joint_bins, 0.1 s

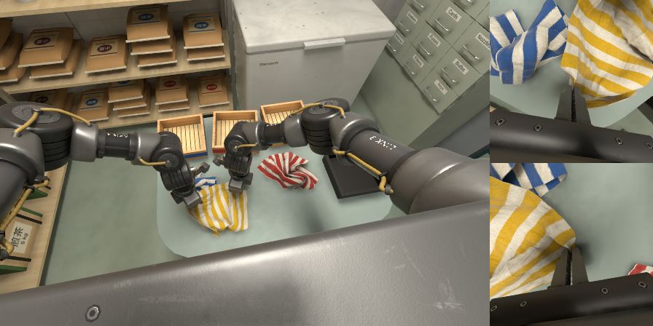R joints 59 3 -108 65 -60 -20 87, 454 -56 14, 0 0 -100, 91 -43 1, 5. L joints 71 12 -121 93 -56 -20 105, 410 116 64, 0 0 -100, -91 -42 0, 3. Torso joints 931. Camera 114 -12 809, 48 -9 -87, -18 -98 0

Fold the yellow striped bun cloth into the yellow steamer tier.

128 128 128 128 128 128 128 15 128 128 128 128 128 128 128 0 128
